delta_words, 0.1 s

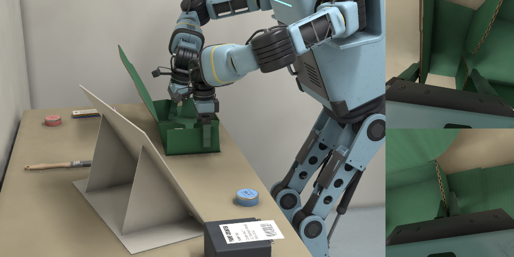R -86 654 2000, -27 96 -4, -16 0 99, 3. L 23 633 1740, -1 100 3, -14 -3 99, 108. Base. Camera 671, 0 33 94, 100 1 0

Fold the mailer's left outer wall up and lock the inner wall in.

R right 1 down 10 tipaway 0 open 1 L right 8 down 18 near 8 tipaway 0 B500500500
